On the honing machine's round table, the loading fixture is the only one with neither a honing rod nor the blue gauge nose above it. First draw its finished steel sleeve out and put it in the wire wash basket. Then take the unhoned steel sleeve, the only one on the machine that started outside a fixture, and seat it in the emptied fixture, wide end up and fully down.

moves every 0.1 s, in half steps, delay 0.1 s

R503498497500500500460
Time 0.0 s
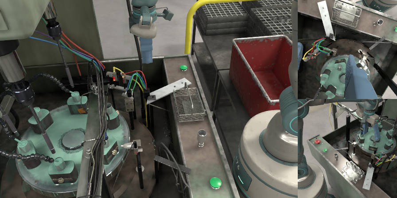C542 R493617423500600499506499400090e584545397

R499494496501500504500
R493486495500502510500
R484476493499502521500
R474468490500504531500
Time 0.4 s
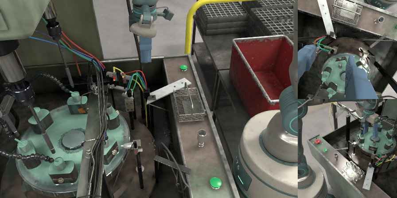C542 R491616422495600499505500400055e585545396

R464458488502506540500
R457452486501506548500
R455448485500506551500
R455446485500506551500
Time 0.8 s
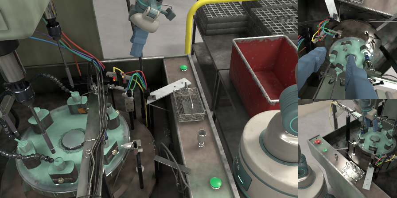C542 R483607420466594501501501400050e595543393

R453446484500506551500
R455446485500506551500
R460448486501506548500
R467452488500504544500
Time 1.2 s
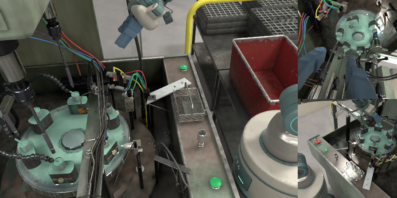C542 R472596417435575503496501400050e605542390

R475464492499504534500
R485476494499504521500
R492484496500502513500
hold
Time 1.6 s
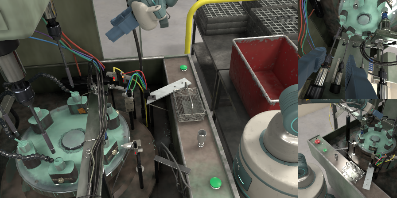C542 R467590415421560505493500400050e610542389

hold
hold
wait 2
R505496496
hold
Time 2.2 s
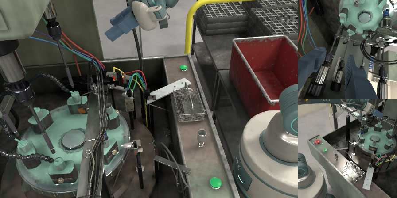C542 R467590415420559506493500400050e611542389

hold
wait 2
R503500500
R503506500e497510500
R504516499e497520500
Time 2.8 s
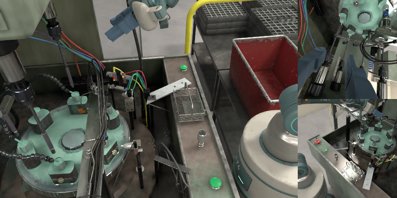C542 R467590415420559506493500400050e611542389

R504526499e498530501
R502532499e497536500
R502542499e496540501
R503548500e496542501
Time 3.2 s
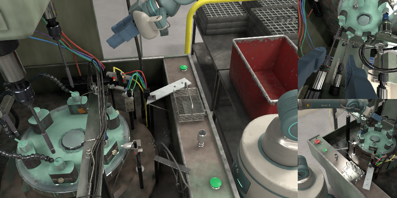C542 R467597415420559506493500400050e611547389

R504546499e498542501
R504544499e498542501
R504540499e497542500
R503540500e497542500
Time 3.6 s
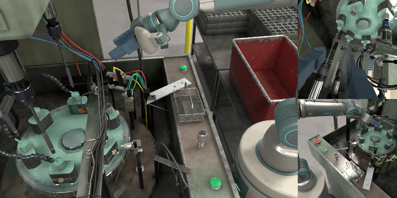C542 R467607415420559506493500400050e611556389

R502538499e497542500
R503538497e497542500
R504538499e498542501
R504540499e498542501
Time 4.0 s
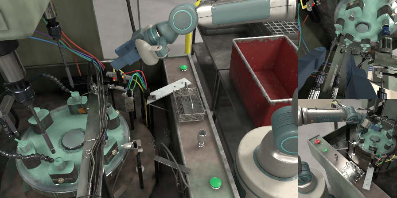C542 R467616415420559506493500400050e611566389

R503538500e497542500
R502540499e497542500
R503542500e497542500
R503540500e498542501
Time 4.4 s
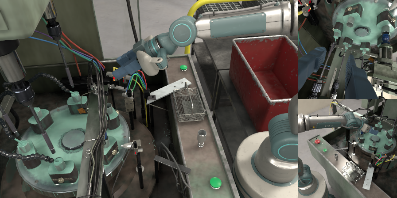C542 R467625415420559506493500400050e611575389

R504538499e498542501
R503538497e498542501
R502540499e497542500
R502538499e497542500
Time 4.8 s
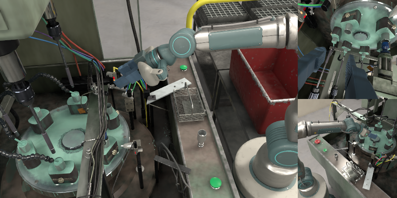C542 R467634415420559506493500400050e611584389

R503536500e498542501
R504536499e498542501
R503540500e498542501
R502540499e497542500
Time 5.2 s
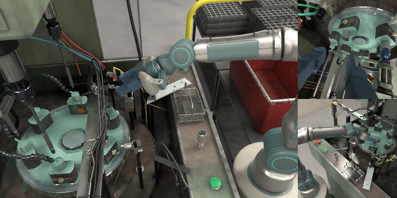C542 R467643415420559506493500400050e611593389

R502540499e497542500
R504536499e498542501
R504528499e500542500
R503518500e498532501
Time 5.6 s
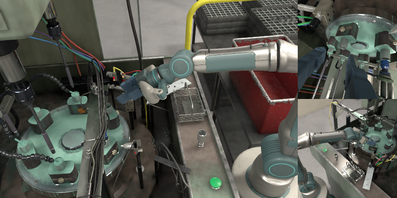C542 R467652415420559506493500400050e611602389

R502508499e497516500
hold
hold
R503500500
hold
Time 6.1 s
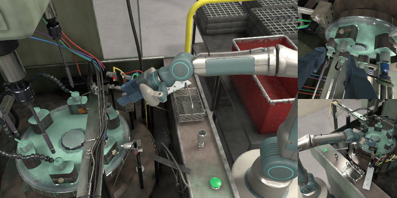C542 R467654415420559506493500400050e611606389

hold
R492508499
R477518501
R463530502
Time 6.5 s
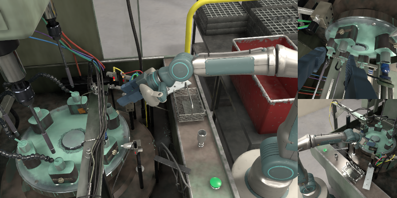C542 R467654415420559506493500400050e610606389

R456536503
R458536503
R464530503
R471520503
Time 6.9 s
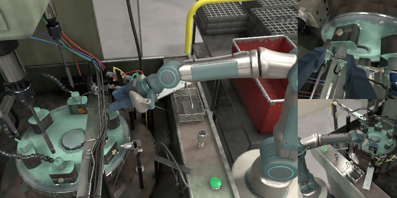C542 R457662416420560506493500400050e600607391

R477516503
R483512504
R488510504
hold
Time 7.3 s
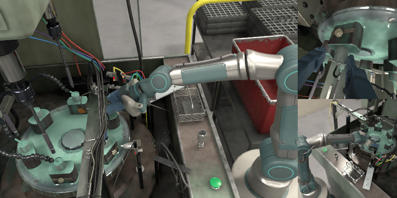C542 R451667417420559506493500400050e594607393

hold
hold
R502498499500500500460
R502498499500500500460
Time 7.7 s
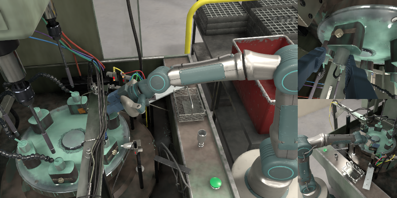C542 R451667417420559506493500400050e593608393

R502498499500500500460
R504498499500500500460
R504498499500500500471
hold
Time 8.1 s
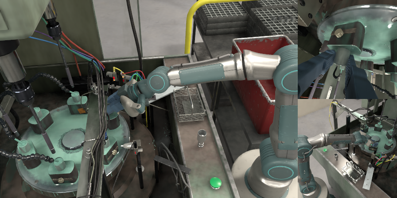C542 R451667417420559506493500400029e593608393

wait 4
R502480499
R502460499
R504444499
R504440499
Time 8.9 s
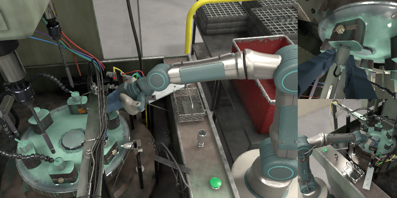C542 R450664417420559506493500400028e594607393

R507438499
R517442502
R545458507501498502500
R574478515501496502500
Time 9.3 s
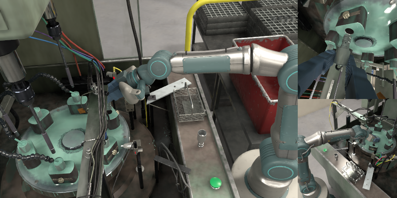C542 R452652418420560506493500400028e596607392

R598490518500496500500
R607494521499496498500
R609496522500496497500
R609498522502496499500
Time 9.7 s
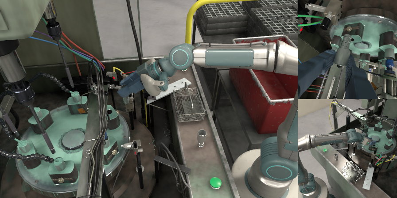C542 R471649421419559503496500400028e613606388

R607500521502494499500
R610498521500494497500
R609498522
R609498522500496497500
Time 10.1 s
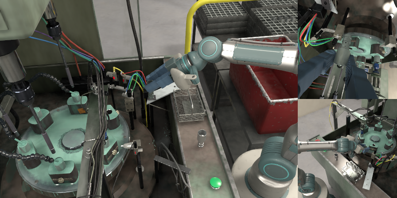C542 R494648426419558500500500400028e628608379

R610498521500496497500
R610498521500496497500
R609500522500496497500
R603506522500496497500
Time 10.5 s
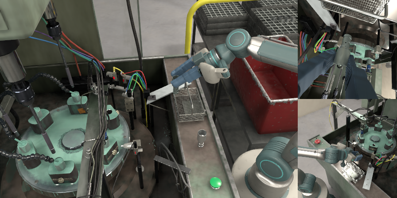C542 R517648431419558497503500400028e634612363

R581528517500496497500
R554550513
R526552507
R508540504
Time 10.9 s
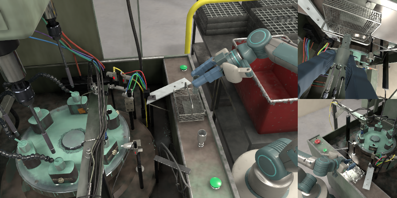C542 R534653434419558496506500400028e628615352

R501520502
R501506502
hold
hold
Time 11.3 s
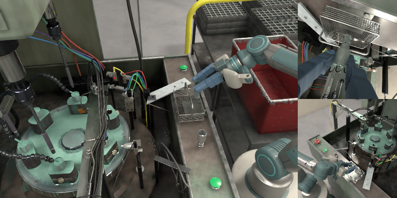C542 R535659434419559495506500400028e628614352

hold
hold
hold
R501498502
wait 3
R502512499
